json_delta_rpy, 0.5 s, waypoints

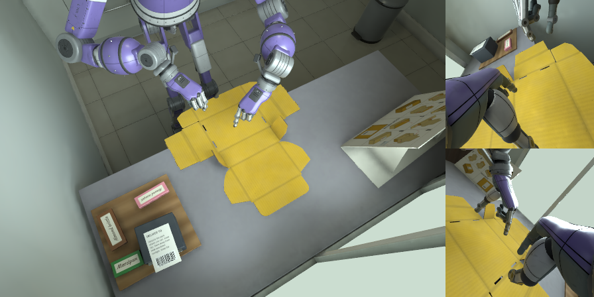R 420 -115 114, 28 13 -95, 85 42 31, 19, tips 15 22 124, 15 69 125, 6 43 73, -10 40 65. L 506 32 69, 0 0 -100, -29 96 0, 72, tips 15 12 123, 15 -106 123, 6 -44 75, -10 -40 66. Base. Camera 920 -320 935, -35 22 -91, 48 88 3

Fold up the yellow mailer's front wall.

{"right": {"position": {"x": -45.9, "y": 21.5, "z": -29.0}, "rotation": {"roll": 2.0, "pitch": -4.1, "yaw": -11.9}, "grip": 0.20, "thumb": {"thumb_x": 0.0, "thumb_y": 0.6, "thumb_z": 0.1}, "index": {"index_x": 0.3, "index_y": 2.0, "index_z": 0.0}, "middle": {"middle_x": 0.2, "middle_y": 0.0, "middle_z": 1.0}, "ring": {"ring_x": 0.0, "ring_y": 0.0, "ring_z": 1.4}}, "left": {"position": {"x": -0.2, "y": -0.7, "z": -46.2}, "rotation": {"roll": -0.1, "pitch": -0.1, "yaw": 0.0}, "thumb": {"thumb_x": 0.0, "thumb_y": 0.1, "thumb_z": 0.0}, "index": {"index_x": 0.0, "index_y": -0.5, "index_z": 0.6}, "middle": {"middle_x": 0.0, "middle_y": 0.0, "middle_z": 0.1}, "ring": {"ring_x": 0.0, "ring_y": -0.3, "ring_z": -0.5}}, "base": {"forward": 0.0, "left": -0.1, "turn_left": 0.0}}
